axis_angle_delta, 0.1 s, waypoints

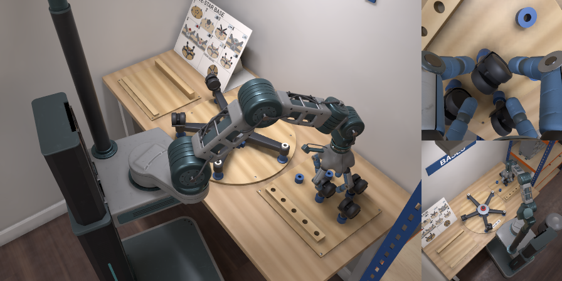R 580 -252 98, 0 0 -100, 98 19 0, 68, tips 0 -44 157, 43 0 157, 0 44 157, -44 0 157. Base. Camera -83 -820 1130, 27 63 -73, 91 -41 -1

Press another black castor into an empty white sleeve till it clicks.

position: 0.0 0.0 -2.4; rotation: 0.05 -0.12 -0.99 1.0; gripper: 6.8; thumb: 0.0 0.0 0.0; index: 0.0 0.0 0.0; middle: 0.0 0.0 0.0; ring: 0.0 0.0 0.0
base: 0.0 0.0 0.0
